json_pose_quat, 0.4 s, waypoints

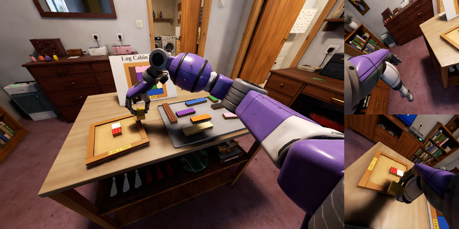R 605 -170 87, 0 0 -100, 43 91 0, 28, tips 15 25 124, 24 67 125, 6 68 125, -10 43 56. L 462 353 246, 0 0 -100, -100 0 0, 96, tips 15 12 123, 21 -106 124, 4 -106 125, -12 -107 122. Base. Head -35 37. Camera 199 -50 376, 65 -46 -61, -58 -81 0
{"right": {"position": [0.605, -0.170, 0.087], "rotation": [0.001, -0.218, -0.976, -0.001], "gripper": 0.028, "thumb": [0.015, 0.025, 0.124], "index": [0.024, 0.067, 0.125], "middle": [0.006, 0.068, 0.125], "ring": [-0.010, 0.043, 0.056]}, "left": {"position": [0.462, 0.353, 0.246], "rotation": [0.000, -0.707, 0.707, 0.001], "gripper": 0.096, "thumb": [0.015, 0.012, 0.123], "index": [0.021, -0.106, 0.124], "middle": [0.004, -0.106, 0.125], "ring": [-0.012, -0.107, 0.122]}, "base": [0.000, 0.000, 0.000], "head": [-0.619, 0.653]}

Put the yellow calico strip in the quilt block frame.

{"right": {"position": [0.620, -0.105, 0.070], "rotation": [0.001, -0.083, -0.997, -0.002], "gripper": 0.013, "thumb": [0.018, 0.053, 0.115], "index": [0.022, 0.051, 0.120], "middle": [0.005, 0.055, 0.120]}, "left": {"rotation": [0.000, -0.707, 0.707, 0.000]}}
